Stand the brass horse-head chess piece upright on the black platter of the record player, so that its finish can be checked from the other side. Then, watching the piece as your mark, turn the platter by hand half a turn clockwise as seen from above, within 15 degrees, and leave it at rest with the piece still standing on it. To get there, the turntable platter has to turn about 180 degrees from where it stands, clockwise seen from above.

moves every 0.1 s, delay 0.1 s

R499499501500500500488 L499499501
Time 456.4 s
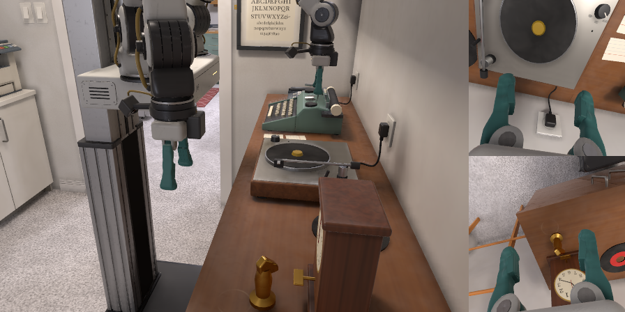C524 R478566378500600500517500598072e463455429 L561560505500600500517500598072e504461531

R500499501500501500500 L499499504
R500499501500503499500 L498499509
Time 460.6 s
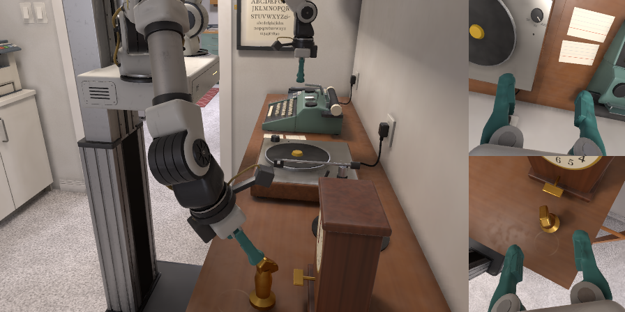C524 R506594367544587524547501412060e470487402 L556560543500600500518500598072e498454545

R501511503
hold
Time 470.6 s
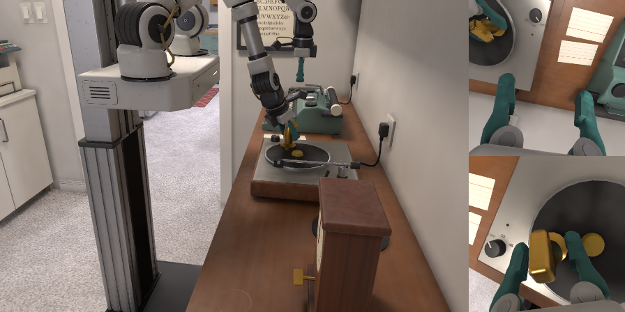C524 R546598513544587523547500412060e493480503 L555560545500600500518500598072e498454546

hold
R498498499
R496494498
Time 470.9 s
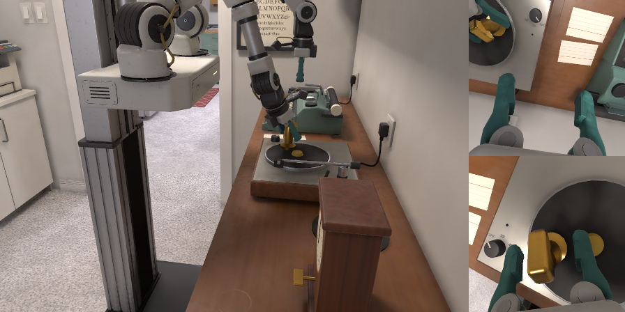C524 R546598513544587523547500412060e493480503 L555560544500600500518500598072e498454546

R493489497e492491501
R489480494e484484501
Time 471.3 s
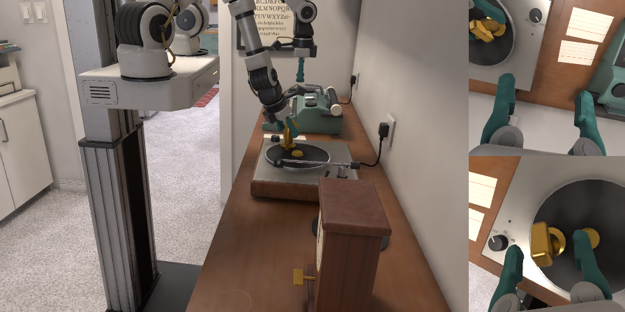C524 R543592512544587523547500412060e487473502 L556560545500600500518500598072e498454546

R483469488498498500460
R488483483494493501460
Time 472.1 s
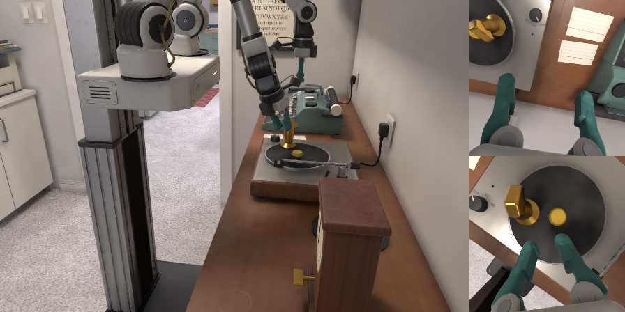C524 R538588497535592516570486430020e489469495 L556560544500600500518500598072e498454546

R502515478491484503500
R502515479491485503500
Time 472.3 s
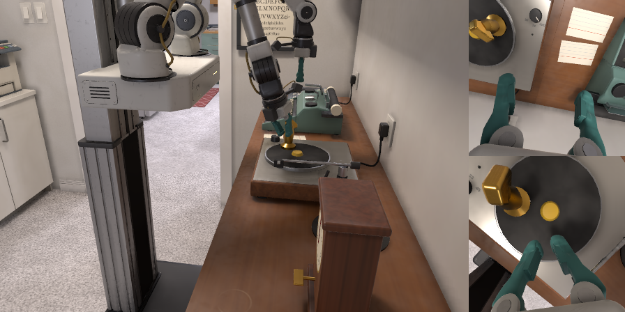C524 R539591492531594514578483439000e493472494 L555560544500600500518500598072e498454546

R502515481492486503500
R501518485495489503500
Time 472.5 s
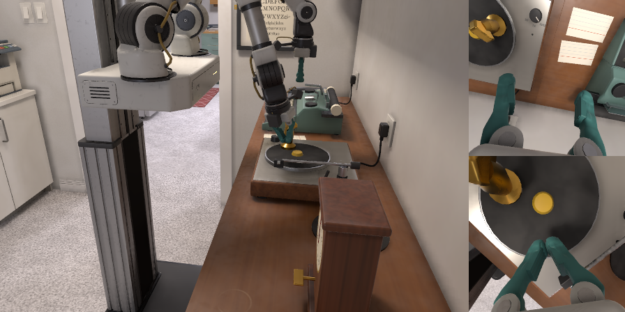C524 R540595488528596511584482449000e496475494 L555560544500600500518500598072e498454546

R500521489497492502500
R499518494
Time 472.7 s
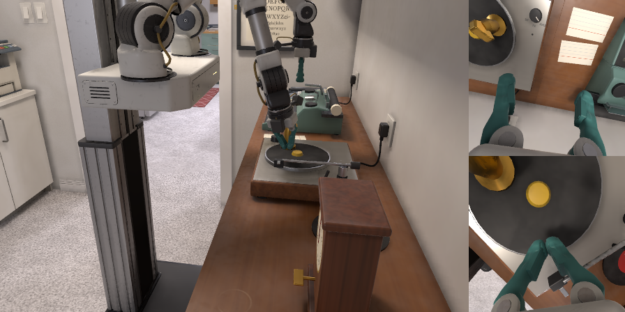C524 R540599485525596510588482456000e499479494 L555560544500600500518500598072e498454546

R499513497499499500500
hold
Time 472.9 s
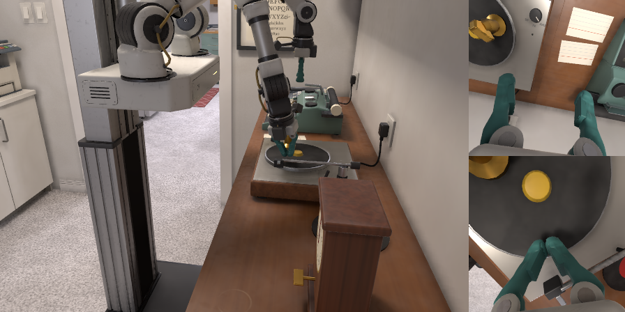C524 R540603484524597509589482458000e500482496 L555560544500600500518500598072e498454546

R499501500
hold
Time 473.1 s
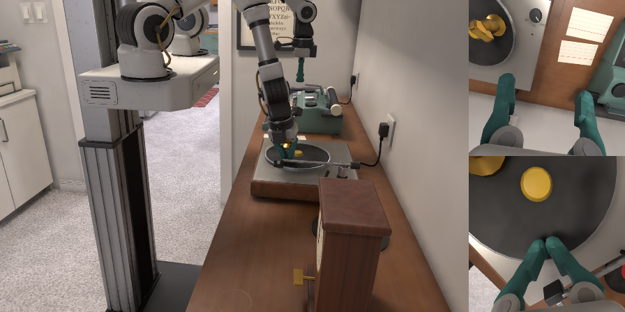C524 R540604484524597509589482458000e500482496 L555560544500600500518500598072e498454546

hold
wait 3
R498500498
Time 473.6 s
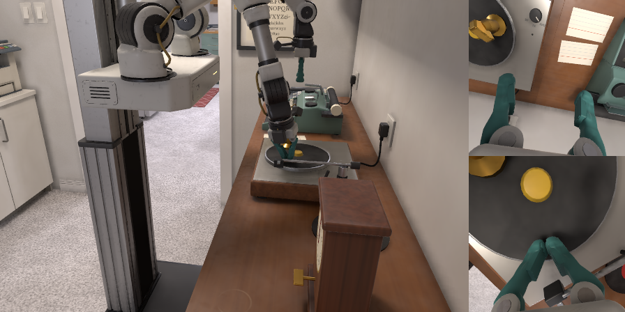C524 R540604484524597509589482458000e500482496 L555560544500600500518500598072e498454546

hold
hold
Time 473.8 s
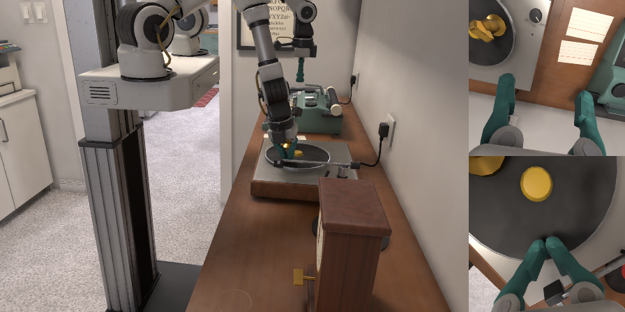C524 R540604484524597509589482458000e500482496 L555560544500600500518500598072e498454546

hold
R499500500
R499502500
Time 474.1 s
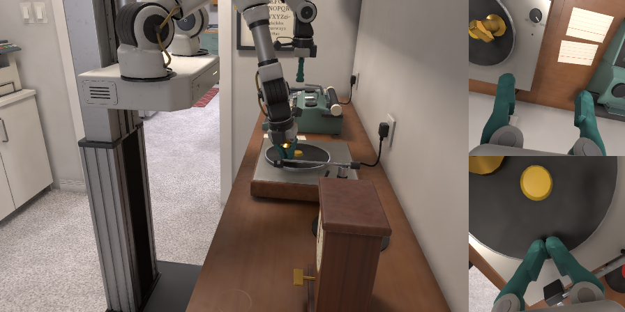C524 R540604484524597509589482458000e500482496 L555560544500600500518500598072e498454546

R499503500
R499503500
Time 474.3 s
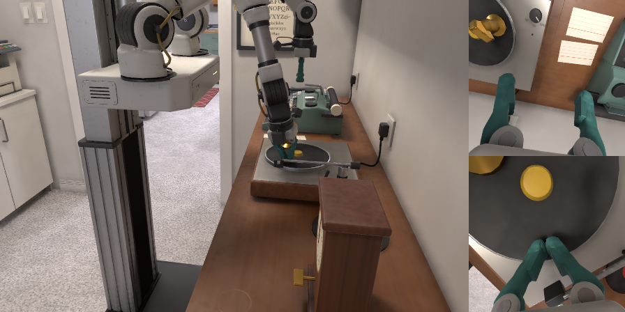C524 R540605484524597509589482458000e500483496 L555560544500600500518500598072e498454546

R499503500
R498502500
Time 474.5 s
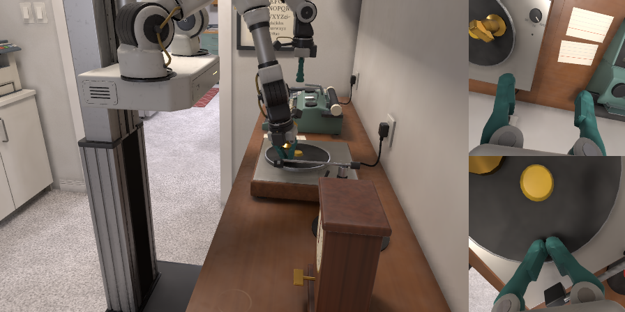C524 R540606484524597509589482458000e501484497 L555560544500600500518500598072e498454546

R498502499
R499502499
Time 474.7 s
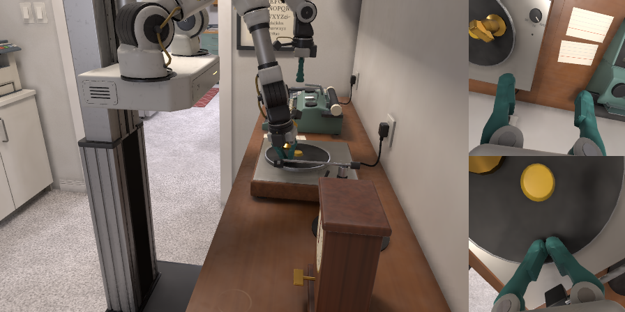C524 R540606484524597509589482458000e501484497 L555560544500600500518500598072e498454546

R499499499
hold
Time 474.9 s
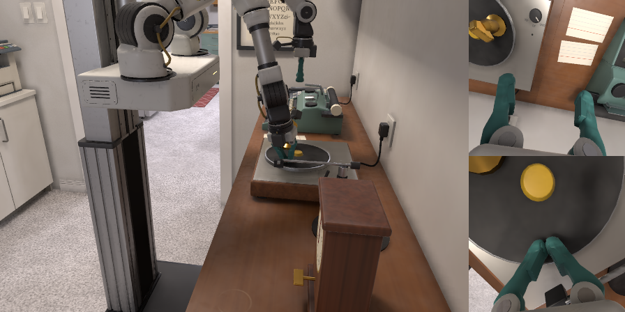C524 R540606484524597509589482458000e501484497 L555560545500600500518500598072e498454546

hold
hold
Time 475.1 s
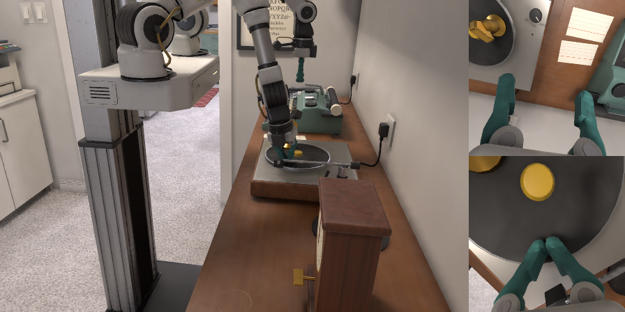C524 R540606484524597509589482458000e501484497 L556560544500600500518500598072e498454546

hold
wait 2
R499501500
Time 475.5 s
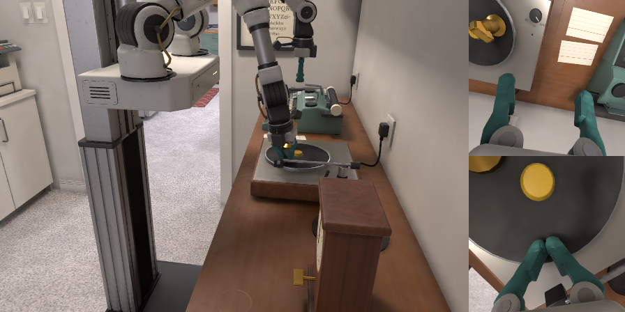C524 R540606484524597509589482458000e501484497 L555560544500600500518500598072e498454546

R499502500
R497503501
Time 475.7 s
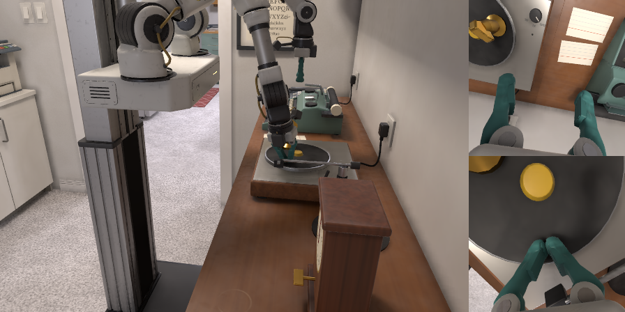C524 R540606484524597509589482458000e501484497 L555560544500600500518500598072e498454546

R495502503
R491502506
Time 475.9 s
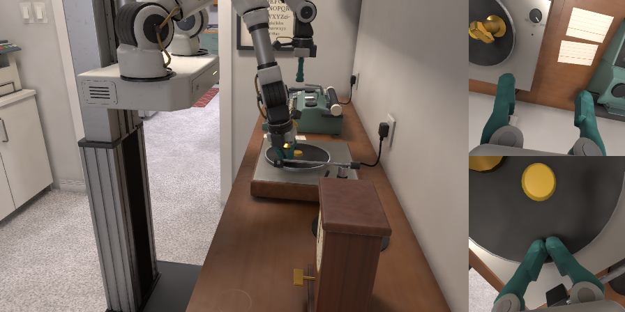C524 R539606485524597509589482458000e500484498 L555560544500600500518500598072e498454546

R488501510
R486501515
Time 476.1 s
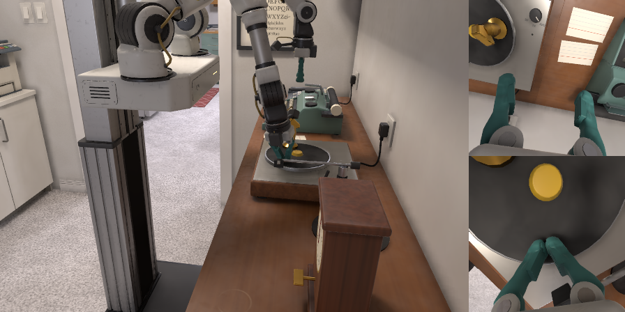C524 R537606487524597509589482458000e499484499 L556560544500600500518500598072e498454546

R486501519
R488501521
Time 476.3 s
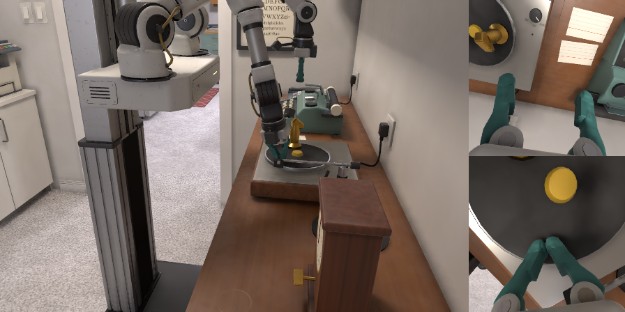C524 R534606491524597509589482458000e496484502 L555560544500600500518500598072e498454546

R491501522
R494501523
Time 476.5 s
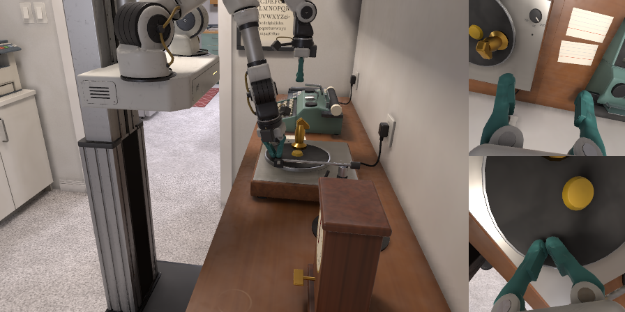C524 R533606495524597509589482458000e494483504 L555560545500600500518500598072e498454546

R497501524
R501501524
